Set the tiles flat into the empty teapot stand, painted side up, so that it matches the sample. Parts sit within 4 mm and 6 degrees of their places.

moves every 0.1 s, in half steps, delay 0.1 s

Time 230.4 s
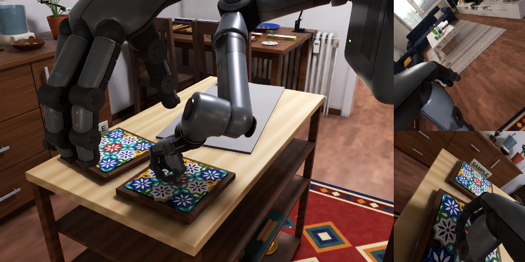C526 R482615416501600501431500572000t517539607i524550608m506544569r487541561e526534477 L482531323500600500565500576096t517513622i529394623m506393625r482393621e576483296

R491518463498492502500
R495516480
R497512490500498500500t500502499
hold
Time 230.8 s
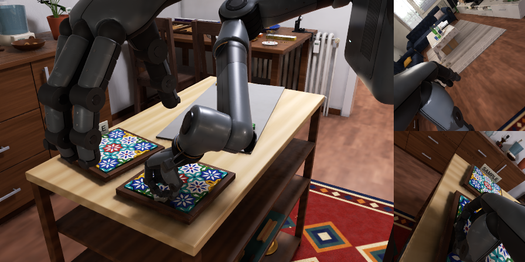C526 R481618410500600501428500569000t517539607i524550608m506544569r487541561e527536472 L482531323500600500565500576096t517513622i529394623m506393625r482393621e576483296

hold
hold
R501490504t501500500i500501500r500500501
R503478508t501494500i501508501m500500502r500500503
R505476520500504500500t500488501i501515501m500500505r500499505
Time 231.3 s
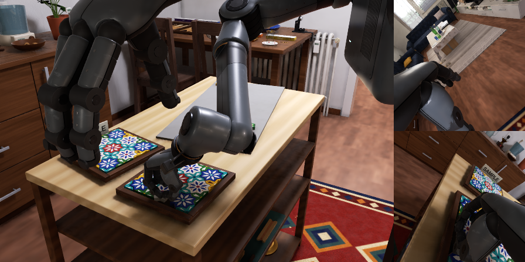C526 R481616411500600500428500569000t517538607i524551608m506544569r487541561e526535474 L482531323500600500565500576096t517513622i529394623m506393625r482393621e576483296

R509484537500508500500t500487502i502515501m500500506r500499505e497480537
R513492563500512500500m500500504e502480556
R518498586500516500500t500497500e508484574
R525504608500520498500t500499499e516484587
